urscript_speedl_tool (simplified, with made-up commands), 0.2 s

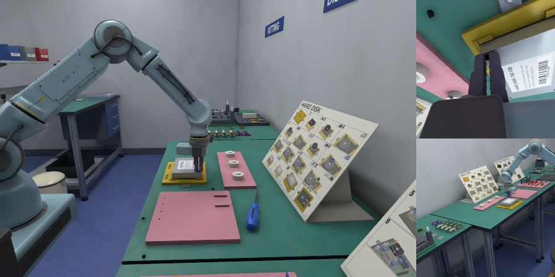R -31 347 798, 0 100 0, -99 0 17, 5. Base. Camera 1219, 0 29 96, 100 0 0

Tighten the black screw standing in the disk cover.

speedl(in_tool([0.005, -0.001, 0.000, 0.01, 0.03, 2.12]), a=5)
rq_move(255)
set_base([0.000, 0.000, 0.00])
